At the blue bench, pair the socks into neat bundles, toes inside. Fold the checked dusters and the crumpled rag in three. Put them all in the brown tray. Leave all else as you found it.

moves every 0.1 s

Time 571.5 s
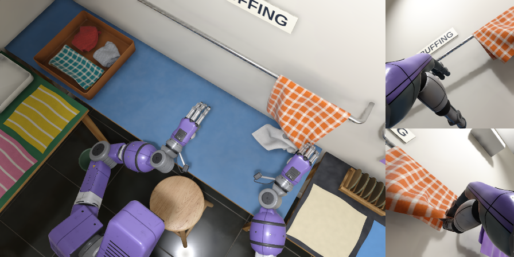C569 R601755329565527571518404520000t515539625i521550626m505549626r487547621e550777218 L512771362555544571473590466093t515507624i521400626m504400626r487400622e414807337

R481500526500496500500e493496520 B500500478
R482499525500496500500e493498519 B500500479
R482500525500496500500 B500500479
R484500524500496500500 B500500480
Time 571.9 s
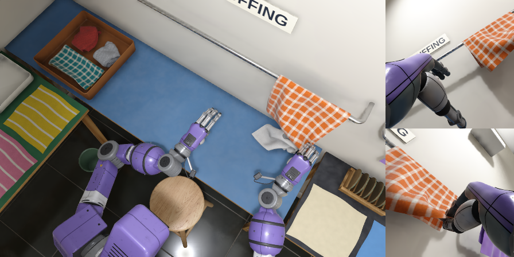C569 R601755329565527571518404520000t515539625i521550626m505549626r487547621e548776218 L521771356559544568471590467093t515507624i521400626m504400626r487400622e422807337

R484500524500496500500 B500500481
R484500522500496500500 B500500482
R485500521500497500500 B500500482
R486500520500497500500e493498515 B500500483
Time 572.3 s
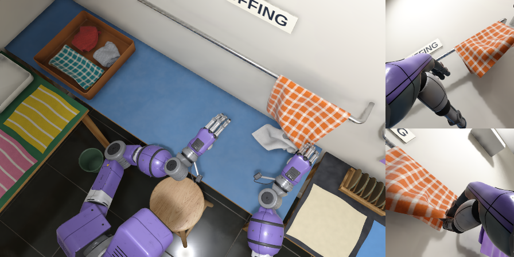C569 R601755329565527571518404520000t515539625i521550626m505549626r487547621e545777219 L528771351562544565470590469093t515507624i521400626m504400626r487400622e429807337

R487500519500497500500e493496514 B500500484
R487500518500497500500 B500500485
R488500517500497500500 B500500486
R490501516500497500500 B500500487
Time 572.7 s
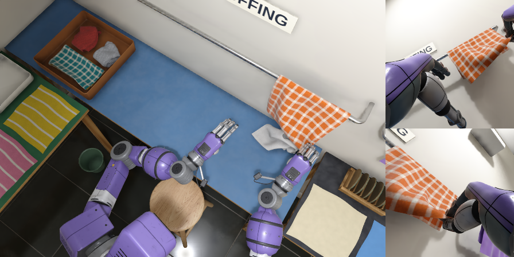C569 R601755329565527571518404520000t515539625i521550626m505549626r487547621e543776219 L535771346565544562468590470093t515507624i521400626m504400626r487400622e434807336

R490500515500497500500 B500500488
R491500513500498500500 B500500489
R491500512500498500500 B500500490
R492500511500498500500 B500500491
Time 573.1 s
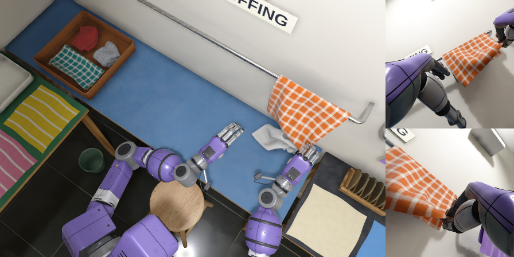C569 R601755329565527571518404520000t515539625i521550626m505549626r487547621e542777220 L539771342567544560467590471093t515507624i521400626m504400626r487400622e438807336

R493500510 B500500492
R495500508500499500500 B500500493
R495500507 B500500494
R496500506500499500500 B500500495
